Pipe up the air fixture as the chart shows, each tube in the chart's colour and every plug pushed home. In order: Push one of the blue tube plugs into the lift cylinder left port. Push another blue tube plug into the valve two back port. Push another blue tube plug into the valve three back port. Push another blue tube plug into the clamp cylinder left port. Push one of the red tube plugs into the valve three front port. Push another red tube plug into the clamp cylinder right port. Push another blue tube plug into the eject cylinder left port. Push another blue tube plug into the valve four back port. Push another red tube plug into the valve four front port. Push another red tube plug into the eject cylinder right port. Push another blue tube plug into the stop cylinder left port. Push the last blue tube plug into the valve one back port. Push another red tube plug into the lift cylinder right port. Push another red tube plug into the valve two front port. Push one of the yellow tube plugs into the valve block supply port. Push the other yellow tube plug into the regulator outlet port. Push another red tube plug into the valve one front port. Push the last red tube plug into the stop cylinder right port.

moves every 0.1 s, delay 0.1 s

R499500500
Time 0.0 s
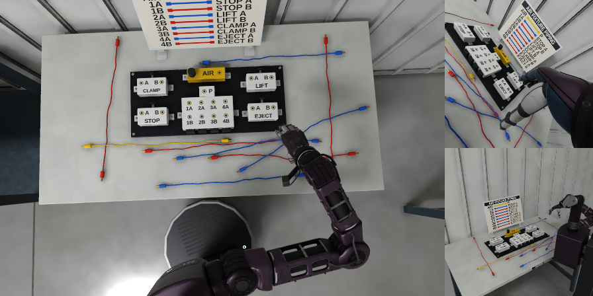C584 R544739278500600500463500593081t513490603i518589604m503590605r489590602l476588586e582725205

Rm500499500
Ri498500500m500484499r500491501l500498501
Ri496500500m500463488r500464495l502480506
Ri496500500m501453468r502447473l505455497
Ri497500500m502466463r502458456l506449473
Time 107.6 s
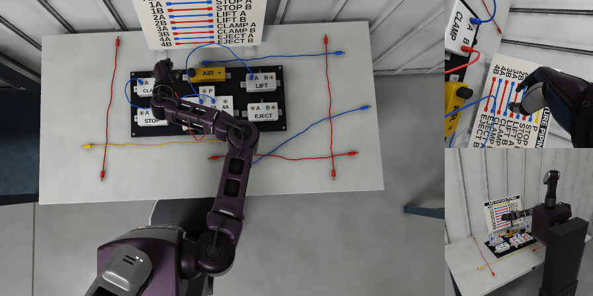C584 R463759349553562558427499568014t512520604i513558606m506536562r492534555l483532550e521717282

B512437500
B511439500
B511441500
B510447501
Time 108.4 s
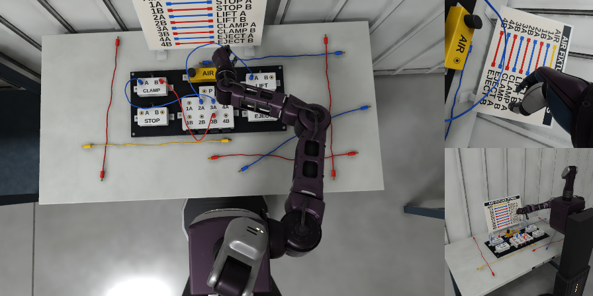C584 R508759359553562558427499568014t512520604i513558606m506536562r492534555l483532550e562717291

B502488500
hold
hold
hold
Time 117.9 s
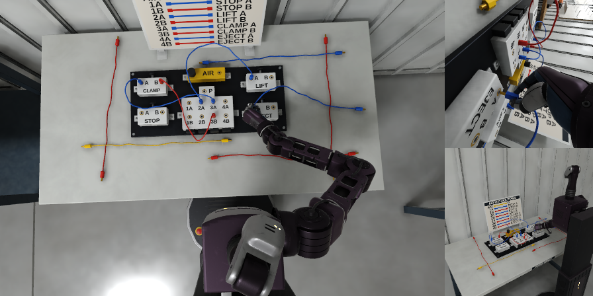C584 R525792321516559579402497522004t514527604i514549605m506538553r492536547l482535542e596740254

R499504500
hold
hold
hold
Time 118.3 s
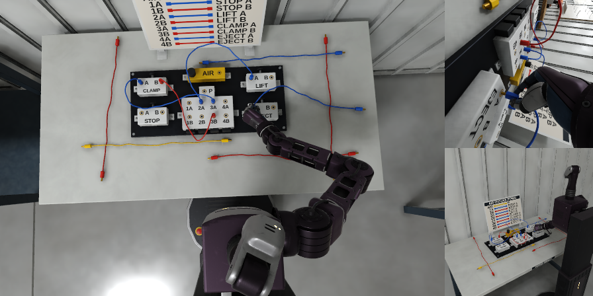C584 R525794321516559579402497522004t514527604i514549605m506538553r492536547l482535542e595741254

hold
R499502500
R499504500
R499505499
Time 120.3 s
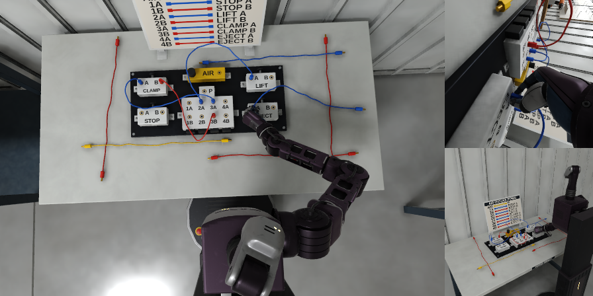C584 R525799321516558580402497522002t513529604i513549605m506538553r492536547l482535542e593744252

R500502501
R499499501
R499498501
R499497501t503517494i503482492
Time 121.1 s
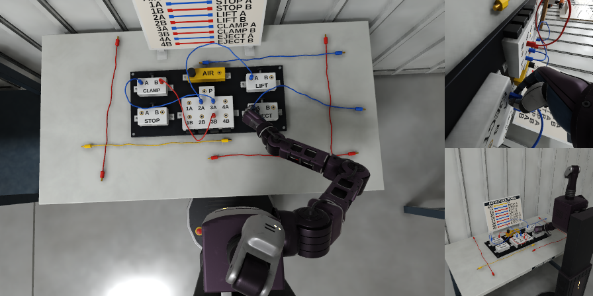C584 R525798321516559579402497522006t514526604i514551606m506538553r492536547l482535542e594743252

Rt498494500i498507499m500499504r500499503l500499503
Rt499496500m500500505
Ri499503500m500500505r500498506l501498505
Rm500500502r500499503l500499502
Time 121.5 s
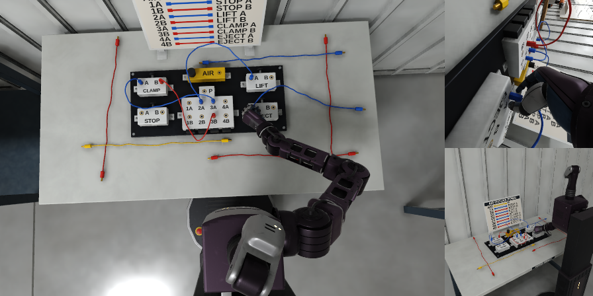C584 R525798321516559579402497522014t513521604i512558605m506537557r492534550l482534546e594743253

Rm499500502l500500501
Rr500500502l500500501
Rm500500502r500499502
Rm500500502r500500502
Rr500500502l500500501
Rm500500502l500500501
Rl500500501
R498496496l500500501
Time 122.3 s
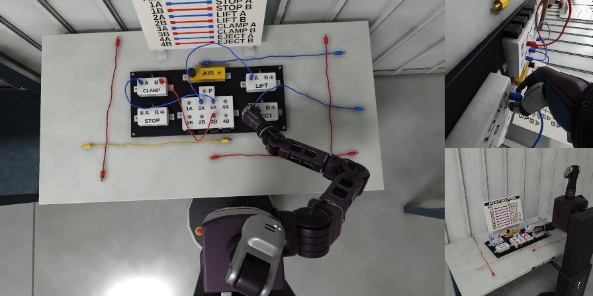C584 R525798321516559579402497522014t513521604i512558605m505537561r492534555l482533549e594743253

R497489490m500500501
R496478485
R496468484l501500501
R497456486e516479507
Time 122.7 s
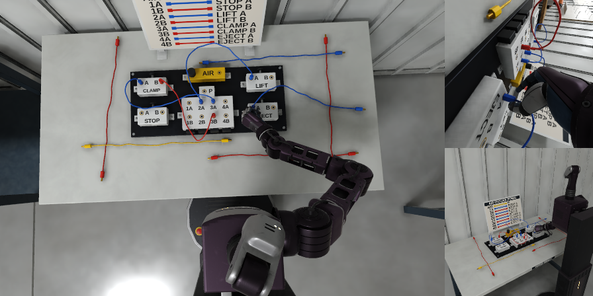C584 R524791316516559579402497522014t513521604i512558605m505537562r492534555l482533550e597740252

R500446488
R512447492499505500500
R530459496499512501500
R547477502498519501500
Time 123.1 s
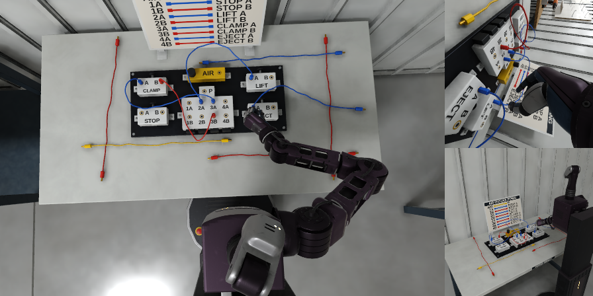C584 R529773313521560577404497528014t513521604i512558605m505537562r492534555l482533550e604731253

R557495505498524502500
R561507508498526502500e516486483
R561514509498527502500
R561515509498527501500
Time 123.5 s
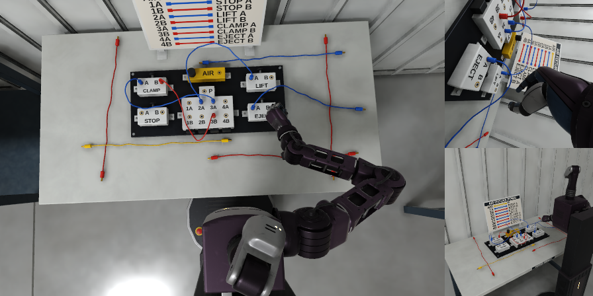C584 R552773315542563565418496557014t513521604i512558605m505537562r492534555l482533550e611725247

R561517509498527502500
R561517509498527502500
R561517509498527502500
R561517509497527502500
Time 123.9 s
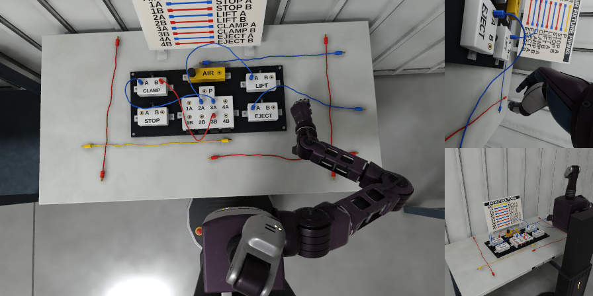C584 R577780318560566545443495582014t513521604i512558605m505537562r492534555l482533550e613723243

R561517509497526501500
R561517509498526502500e500498503
R561517509498526502500e498499506
R562517510498527502500
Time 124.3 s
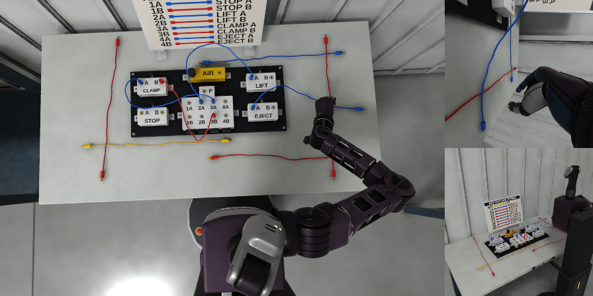C584 R601787320569569520475497597014t513521604i512558605m505537562r492534555l482533550e614723243

R561519510497526502500
R556525509498523501500
R547532506499516501500
R533534503499509500500
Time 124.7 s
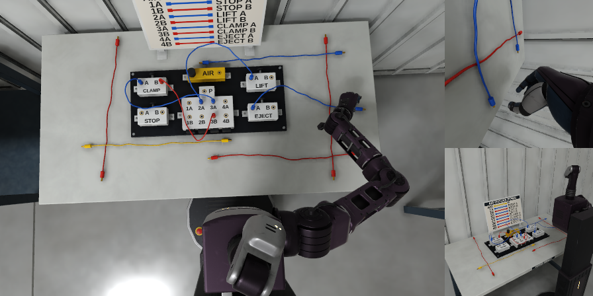C584 R623796323570571497505500600014t513521604i512558605m505537562r492534555l482533550e610727247

R519530501
R507520500
hold
hold
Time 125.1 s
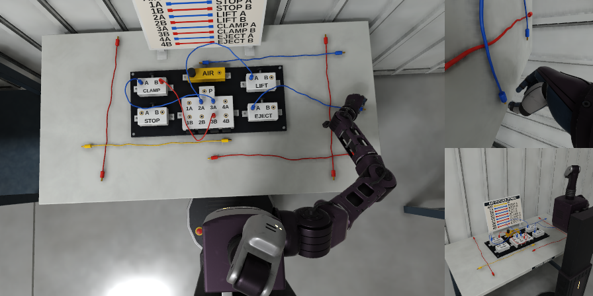C584 R629805323570571494508501600014t513521604i512558605m505537562r492534555l482533550e606732249

R498500499
hold
R499501500
R501505500
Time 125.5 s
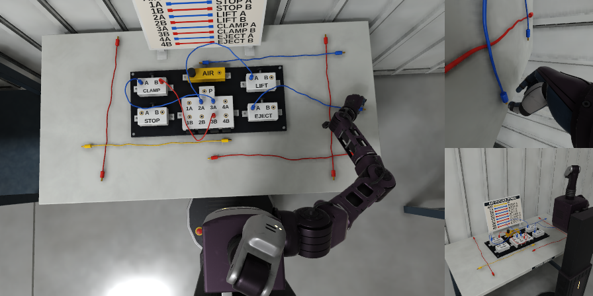C584 R629805323570571494508500600014t513521604i512558605m505537562r492534555l482533550e606732249

R502510500501499499500
R503513499
R502513499
R502511500500500499500
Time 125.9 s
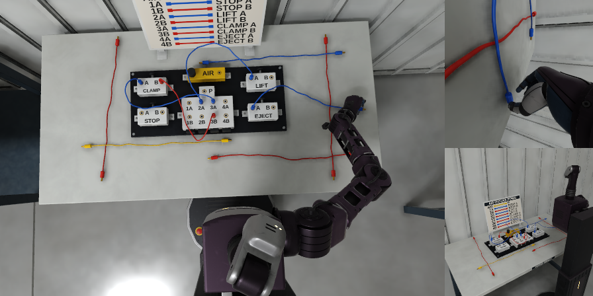C584 R630810323571570495507500600014t513521604i512558605m505537562r492534555l482533550e603735250

R501510500
hold
hold
hold
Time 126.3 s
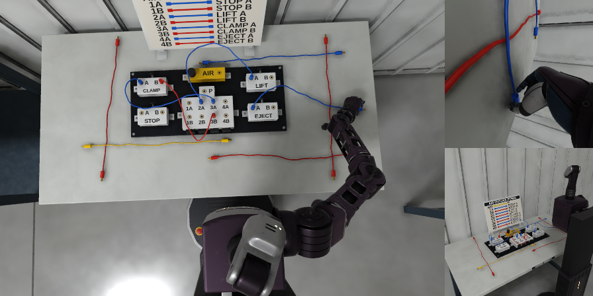C584 R630812323571570495507500600014t513521604i512558605m505537562r492534555l482533550e601737251

Rt500503500i501495500
hold
Rt500503500i500495500
Rt500503501i500495500
Ri500495500
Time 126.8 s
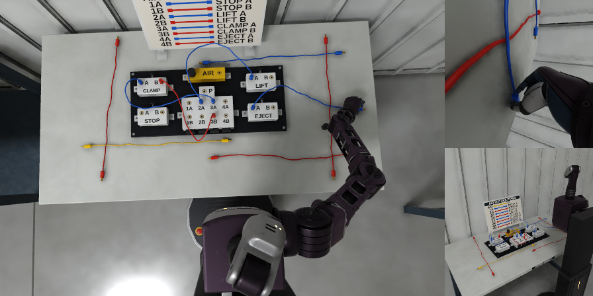C584 R630812323571570495507500600008t512524604i513553606m505537562r492534555l482533550e601737251

Rt500504500i501494500
Rt500506500i501494500
Rt500503499i500497499
Rt501508498i501491497m500500499r500500499l500500499
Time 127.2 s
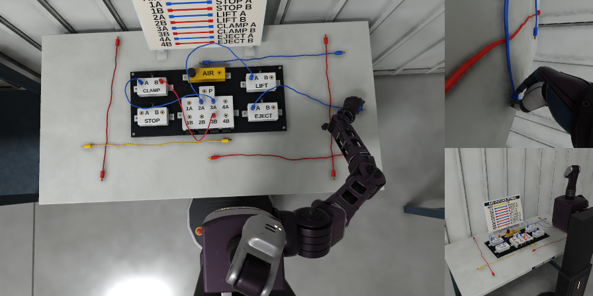C584 R630812323571570495507500600004t512526605i513550606m505537562r492534555l482533550e601736251

Rt502514495i503486494m500500497r500500497l500500498
Rt502510497i502490496
Rt501507498i501492497m500500497l500500498
Rt501509497i501490496m500500497r500500498l500500498
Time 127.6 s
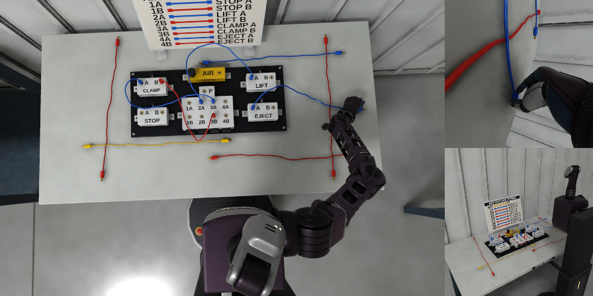C584 R631812323571570495507500600003t513527605i513549605m506537559r492533553l482533548e601736251

Rt500507498i501492497r500500498
Rt501507498m500500497r500500498l500500498
Rr500500498
R498495499t501511497i502489497m500500498l500501498
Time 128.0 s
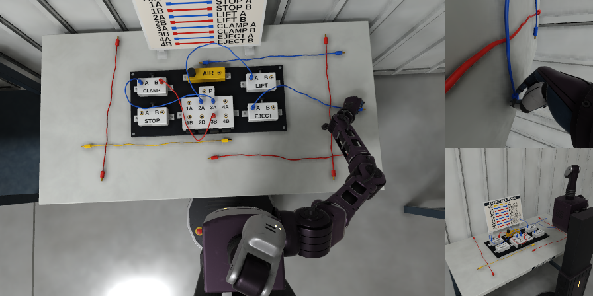C584 R630812323571570495507500600004t512527604i513549605m506537556r492533550l482533546e601737251

R495485500i502488496m500500498r500501498
R490473500500500502500t501512496l500501498
R484464501501501505500m500501498e521476494
R474460501502501510500t502513496i502487495r500501499
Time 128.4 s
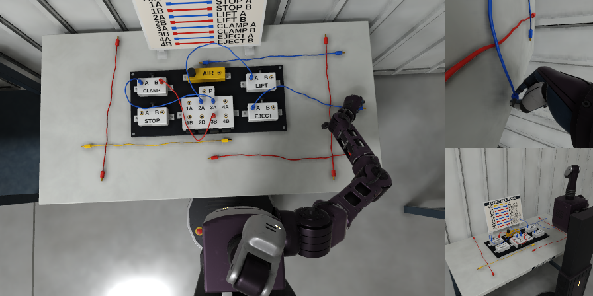C584 R627804323569572496507499600003t512527604i513549605m506537554r492534548l482535544e606732248

R461459501502502516500t502515495i503485494
R449462502502501520500t502518494i503483493
R441465502503502522500t502520492i503480491r499501499
R439470502503502522500t503522491i504478490
